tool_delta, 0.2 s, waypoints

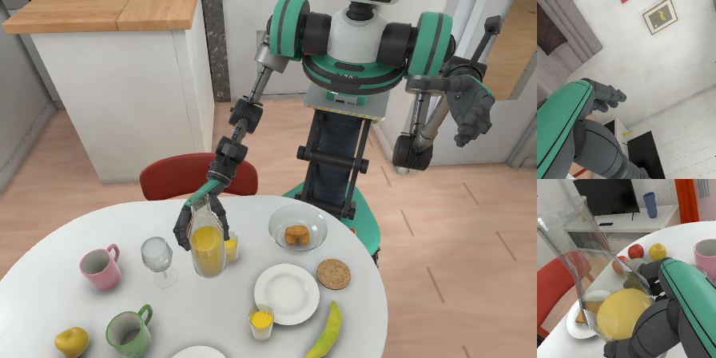R -137 633 451, 25 57 -79, -95 -1 -31, 71, tips 13 5 125, 20 90 126, 3 91 125, -13 90 122, -27 88 109. L 275 295 476, -89 -15 -43, -43 -5 90, 96, tips 15 12 123, 21 -106 124, 4 -106 125, -13 -107 122, -28 -104 102. Camera 1546, 0 70 71, 100 0 0

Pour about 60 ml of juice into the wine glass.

R531511456497496496485t505549489i500474498m501487498r501493500l500500499 L501501499
